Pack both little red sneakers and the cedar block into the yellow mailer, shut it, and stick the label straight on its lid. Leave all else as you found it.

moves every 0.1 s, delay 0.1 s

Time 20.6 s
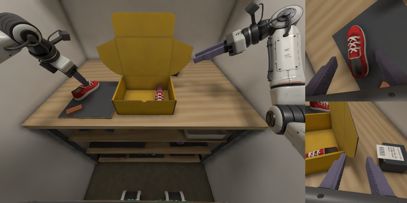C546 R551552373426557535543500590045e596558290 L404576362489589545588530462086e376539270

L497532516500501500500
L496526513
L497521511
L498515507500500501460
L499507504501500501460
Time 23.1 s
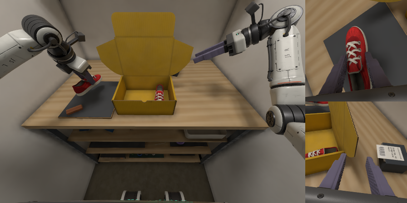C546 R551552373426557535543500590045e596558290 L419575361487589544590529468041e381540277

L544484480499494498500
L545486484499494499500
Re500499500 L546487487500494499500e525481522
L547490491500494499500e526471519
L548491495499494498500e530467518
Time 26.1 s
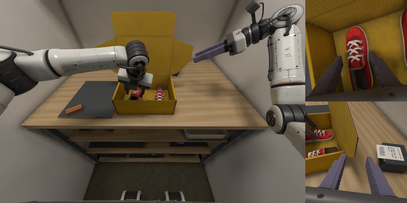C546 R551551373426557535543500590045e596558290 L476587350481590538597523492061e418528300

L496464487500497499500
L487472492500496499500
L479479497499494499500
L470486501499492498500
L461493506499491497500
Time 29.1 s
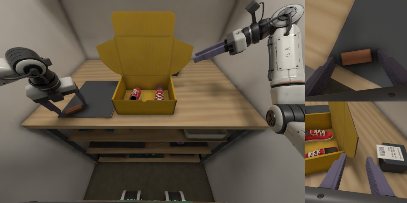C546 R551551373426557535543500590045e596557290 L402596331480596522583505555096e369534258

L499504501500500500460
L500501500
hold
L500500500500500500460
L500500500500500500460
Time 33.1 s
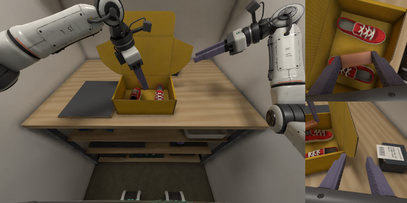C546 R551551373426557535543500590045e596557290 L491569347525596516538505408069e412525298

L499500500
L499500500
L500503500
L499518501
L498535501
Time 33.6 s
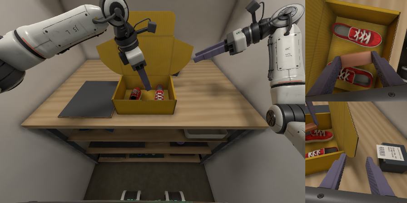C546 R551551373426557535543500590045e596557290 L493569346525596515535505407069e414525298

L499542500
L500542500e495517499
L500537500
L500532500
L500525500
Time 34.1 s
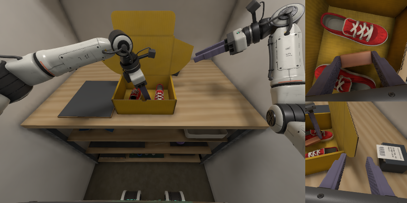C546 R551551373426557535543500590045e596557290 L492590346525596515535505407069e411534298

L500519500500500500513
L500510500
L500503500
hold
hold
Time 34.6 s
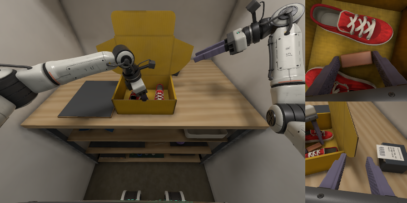C546 R551551373426557535543500590045e596557290 L492599346525596515535505407074e411538298

hold
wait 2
L494479497
L489458494
L486450493
L485453493
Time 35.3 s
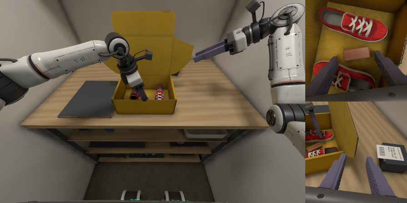C546 R551551373426557535543500590045e596557290 L490590345525596515535505407082e408534297

L480456497499500499500
L475460500498500499500
L468466504497501499500
L463471508497501498495
L459476512497500497500
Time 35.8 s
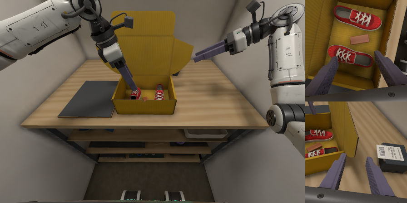C546 R551551373426557535543500590045e596557290 L477567344527595513535503406082e402525293

L457479515497500497485
L457483517499499498500
L456486519500498498474
L456488521501498497500
L456489522501498497491
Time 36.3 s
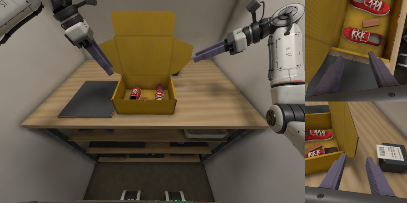C546 R551551373426557535543500590045e596557290 L452555353533594510536497407056e395523288

L458490525502498497500
L461491529503497497500
L467495535504496497500
L474498537504496497500
L485500525
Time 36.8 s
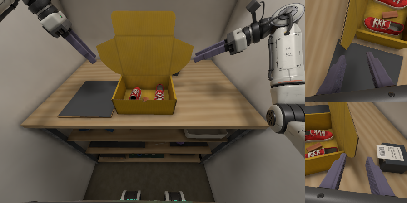C546 R551551373426557535543500590045e596557290 L431550369539591516540498409047e397520289

L496500510502499500497
L500500502
hold
hold
hold
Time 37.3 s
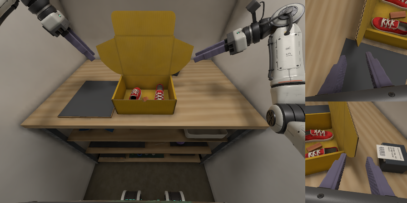C546 R551551373426557535543500590045e596557290 L428550373540590518542500409044e402519292

hold
R486500501 L514500500
R472501501500500500497 L528500499
R468502501 L532500500500500500497
R472500502 L528500501500500500484
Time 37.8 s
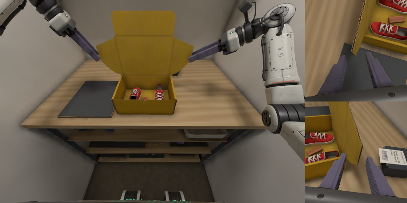C546 R543551374426558535543500590045e594558291 L436550373540590518542500409044e402519292

R482499504 L518500504
R492500507500501500478 L508500506500499500476
R498501505499503499500 L502500505500496500500
R499500501498507498500 L501500501500493501500
R500501497497512496500 L500500496499489501500e486499493
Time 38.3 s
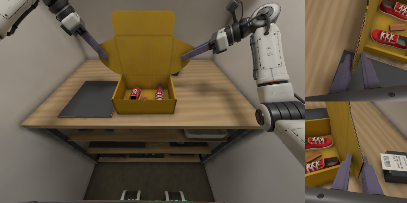C546 R537551376427558536544500590020e590558293 L443550375539590519544500410020e406519294

R500501493497515494500 L501500493499485501500
R501502492496516493500 L501500491499484502500
R501502491496516494500e500503499 L501500490499484502500
R500502491495517495500 L502500491499483501500
R498502491494517495500 L503500491498483501500
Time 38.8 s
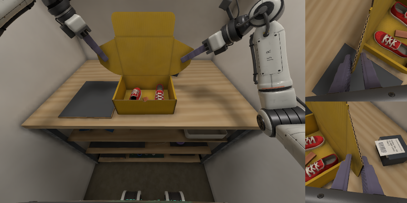C546 R537552372447568550569500573021e592561291 L443551371529592528568500427021e398520289

R498501492494517495500 L504500491498484502500
R498501492494517495500 L504500491498484501500
R497501491494516496500e494488507 L504500491498483501500
R496501492493516497500e496484507 L505500491498483501500
R496501492493517497500e496480508 L506499492498484501500
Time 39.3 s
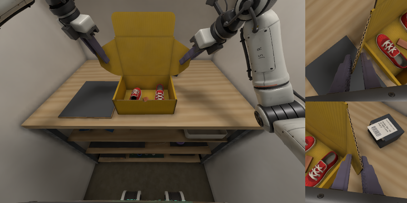C546 R536553368468577555586500550021e589558293 L445552367519593532586500449021e395519287

R495501492493517497500e494479508 L506499492498484501500
R494501491493516498500e492478508 L507500492497483501500
R494500491492516498496e491479507 L507500492497484501496
R491501490491513498500e488476508 L510500492497487501500
R488501488490510498492e487477507 L512500492497490501492
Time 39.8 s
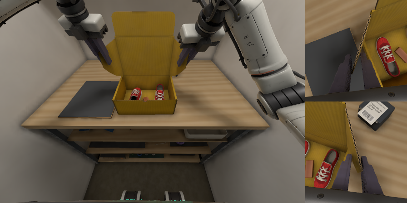C546 R533554362491586549598500518020e586547297 L448551362506595531598500480020e397516288

R487501488489508499500e486478506 L514500493497491500500
R488501490489508499495e483479506 L512501494497491501494
R486500491491508499500 L514501495497491501500
R487501493492509499500 L512501497497490501495
R486501495495509500495e490478502 L513501498498491501500
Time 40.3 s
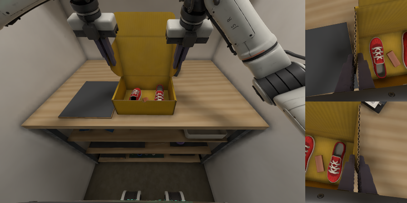C546 R525554357499594534600500503008e577536301 L457551358502596527600499496004e404513291

R487500498499509500500e496479500 L510501499499491500500
R496500500e497491500 L506501499
Re499496500
R500500500
L501501500500500500500
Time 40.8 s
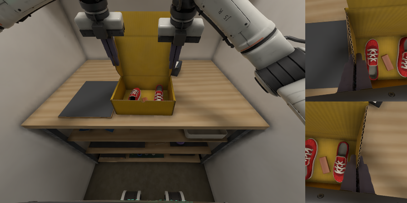C546 R521554356502595531600500493002e574529301 L460551358498596526600500507002e408512293

hold
hold
R500504496506501500500e511504498 L500505495506500500500
R500509491513501500500e524506495 L500510490513500500500
R500511489515500499500e527504493 L499512487515500500500
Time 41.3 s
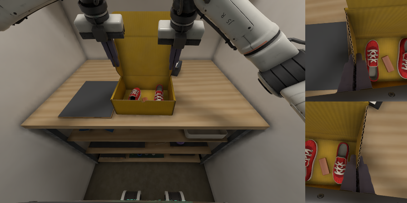C546 R521555355502592538600500493002e576529300 L460552357498594533600500507002e406512292

R500512490515500499500e523501493 L499513488515500499500
R500512491515500499500e520499493 L500514489515500500500
R500512491515500499500e518497493 L499514490514500500500
R500513491514500499500e513502495 L499514491514501500500
R501513492514499499500 L498515491514502500500
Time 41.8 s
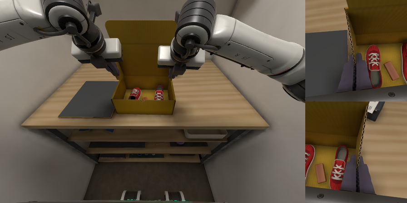C546 R521562349503577564600502493002e590531296 L460559351499580560600497506002e392518285

R502514494514497498500 L498516492514502501500
R502514495514497497500 L497516493514503502500
R503514495514497497500 L497516494514504502500
R503513495513496497500 L497515494513503502500
R502508497508498498500 L498509496508502502500
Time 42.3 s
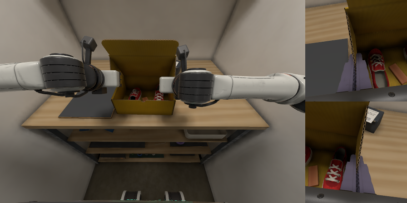C546 R522570346501555583600499499002e596537294 L459567347502559580600499499002e384526280

L499504499
hold
R500500500
L500501501499500500523
hold
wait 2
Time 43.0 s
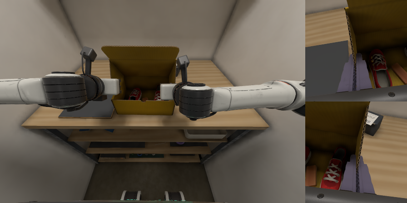C546 R523571346501551586600498500002e597540293 L458569346502555583600500497002e383529279

hold
hold
L500497498499500500500
L499487487496501504500e502484499
L499475475492504508500
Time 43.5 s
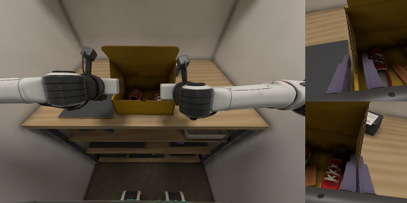C546 R523571346501552586600498500002e597540293 L458569346502557582600500497025e383529279

L498468472491506510500
L495465475492509510500
L490460482493514509500
L486455488494518508500
L484453493495520507500
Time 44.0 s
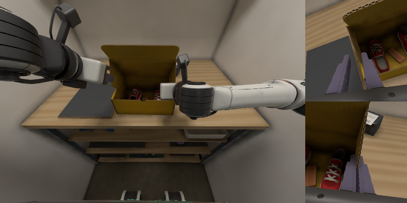C546 R522571346501552586600498500002e597539293 L456551333503568574597516481025e380516272

L485455498495521507509
L488461507495522507500
L491468516496522507523e502494500
L494477529496522507500e509493511
L498484538496522507512e517491521
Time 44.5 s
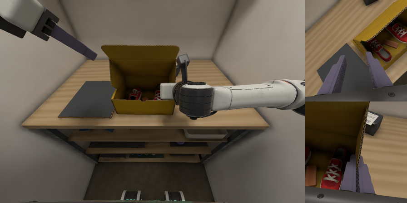C546 R523571346501552586600498500002e597539293 L449528334521576562579524444048e375514264

L506491539496522507500
L513493535496521507505
L524496526496521507500
L535497516497522507500
L545497506497522507500
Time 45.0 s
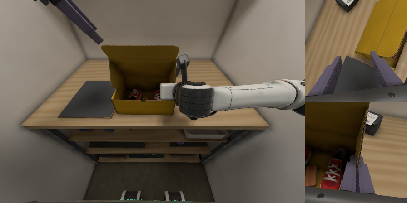C546 R523571346501552586600498500002e597539293 L452523351533583545550525417065e389508279

L551498500497521507500
L552499497497521507500
L548500494496519507500
L534506489497514504500
L518512484499508502500
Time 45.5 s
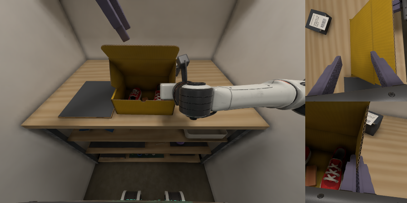C546 R522571346501552586600498500002e597539293 L480522352535591521505521402065e415501292

L505517481
L501521480501500500500
L499525484
L500530489500500500500
L500533497
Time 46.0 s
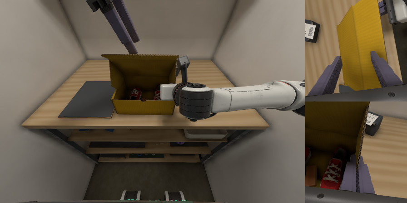C546 R523571346501550586600498500002e597540293 L485531343535592519498521402065e409506292

L500534505501500500493
L500530512e494512501
L500526516501500500469
L500520515
L499514514502499500500
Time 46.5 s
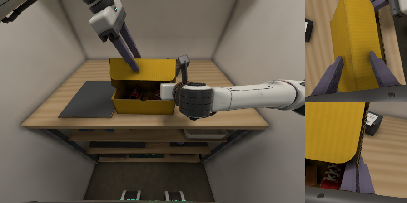C546 R523571346502551586600498499002e596539293 L486545345535592519497522402047e405513292

hold
L499510505
hold
hold
hold
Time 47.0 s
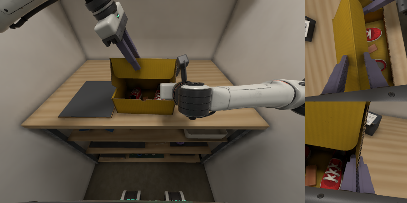C546 R523571346502551586600498499002e596540294 L486547348535591521498524403035e405514293

hold
R498499499499498500524
hold
hold
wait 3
R500502498e500495500
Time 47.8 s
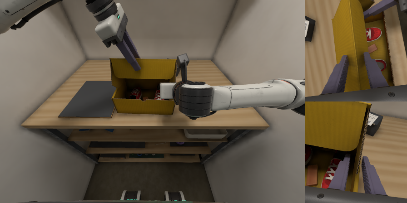C546 R522570346501551586600498500026e597539294 L486548348535591521498524403035e405514293

R499500485e499485502
R499497471e496479503
R503497467499501500500e495473502
R508498471497503501500e498471500
R519497485491507503500e510470491
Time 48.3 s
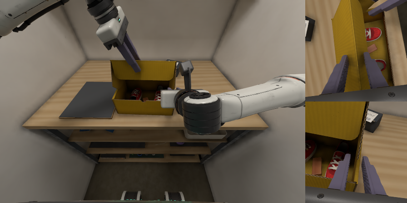C546 R523571335501552586600498500026e595532294 L486549348535591521498523403035e405515293

R528495500487511506500e521477484 L499504502501500500500
R524493514484516512500e523489485 L499508498505500500500
R514491524483519518500 L499513494510500500500
R508490529483520522500 L498516492512500500500
R506491531484520523500 L498517492512500500500
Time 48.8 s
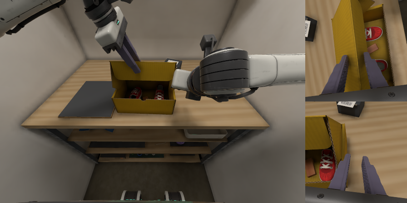C546 R533566337508571570596513476026e603521288 L486550346535589528498531405035e401516291

R505493532487520522500 L498517492511499500500
R503496533490518522500 L499517492511499500500
R503501535493516522500 L499517493512500500500
R503506537497515521503 L499518494512500500500
R502510539502514520500 L499518495511500499500
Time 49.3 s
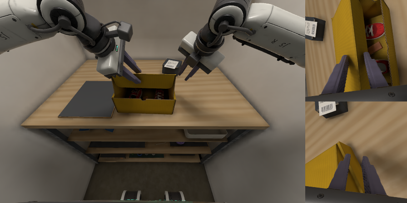C546 R536563354494587550569540439026e604526288 L485558341536580549498553415035e392521285

R501514540506512520506 L498518496511500499500
R501519541510511519500 L498518496511500500500
R501523543513511518508e511526491 L499517496511500500500
R501523543514510518500 L500511497506500500500
R501523542515510518500 L500504499
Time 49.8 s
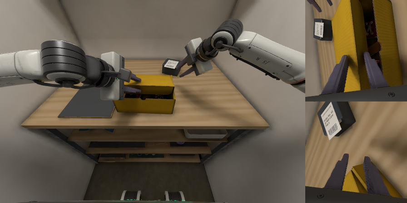C546 R536571376476575562534566433034e607538286 L485567338537566566499571429036e386528282

R501521540515509517500
R501518536515508516503
R500513528516506515500
R499508520516503514500
R497501512517499512500e495538486
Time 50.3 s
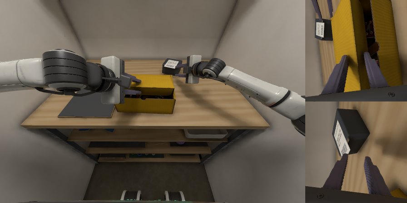C546 R538582397469546583499587451037e607555283 L485567338537565566499572430036e386528282

R497496505516498509500e493540484
R499497501510499505500e494527489
hold
hold
hold
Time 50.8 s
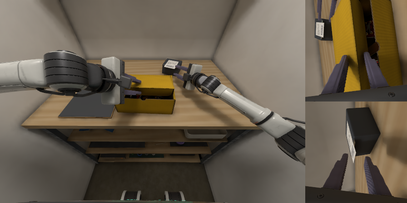C546 R537582400462524590487594470037e605570278 L485568338537565566499571430036e386528282

R500501500
hold
L499502498496500500519
R500500500 L499503493489501501500
L499504489483501502539
L499502489482501501500
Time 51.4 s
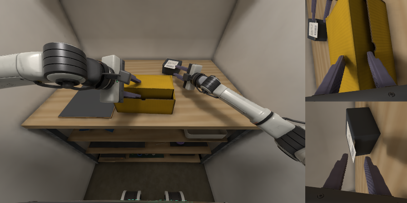C546 R537582400462524590487594470037e605570278 L485569336537573558498563423061e386527282

L500505489484502501506e503492502
L500509491488501501500
L500514492492500501500
L500516494495500500500
L500516496496500500500
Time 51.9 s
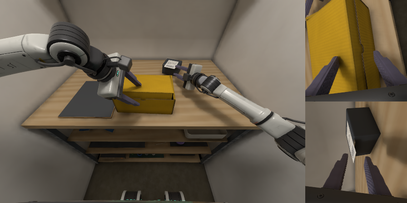C546 R537582400462524590487594470037e605570278 L484572331536584540496545411078e388525283

L500515497497500500500
L500514498
L500514499
L500511499
hold
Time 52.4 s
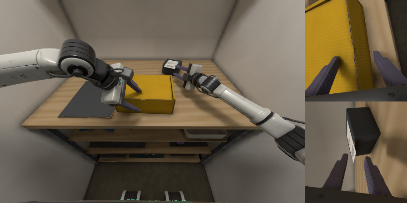C546 R537582400462524590487594470037e605570278 L485580330536585538496542409078e388528284

L498494501498500500496
L495475504498498500500
R498500504 L490461511499495500483
R495499512e487503508 L483463517499492501500
R492499518e481505511 L475473525498489501464
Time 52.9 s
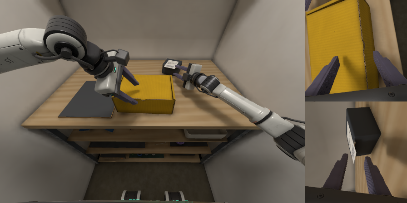C546 R536582402462523590487594470037e604570278 L481569333534586538500541409066e388525283

R493499518e482504511 L468480532497486501500
R494498516 L464483535497484501479
R495498515 L463484536498484501500
R496499512500500500463 L463484536498484501479e503490500
R497499506 L463485536498483501500e505490502
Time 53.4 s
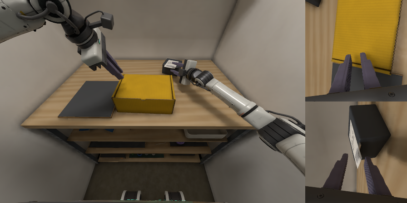C546 R533581410462524590487594470037e596570284 L465559349524588541522536409020e388520282

R499500502 L471488527499487501500e506491503
L486494513500494501500e503495501
Le501501501
hold
hold
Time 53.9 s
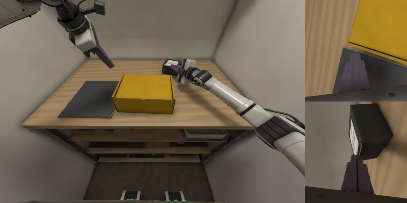C546 R532581412462524590487594470000e594569286 L453555360515589542538534414000e390517283

hold
hold
R497488493
R494476486
R493470481
R493471482e508495498
